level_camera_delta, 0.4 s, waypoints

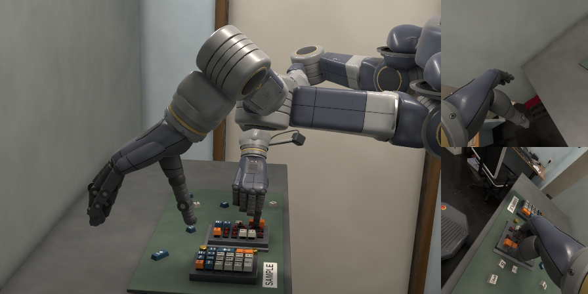R 93 558 1243, 0 100 0, -12 0 -99, 5, tips 15 31 124, 16 58 126, 7 44 72, -10 40 64, -21 39 58. L -93 320 724, 0 100 0, 99 0 -12, 96, tips 15 12 123, 21 -106 124, 4 -106 125, -13 -107 122, -28 -104 102. Base. Camera 607, 1 30 95, 100 -2 0

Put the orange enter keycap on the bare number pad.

R500496500500500500505t500496500i500505500m500500500r500500500l500500500 L500500500 B500500500
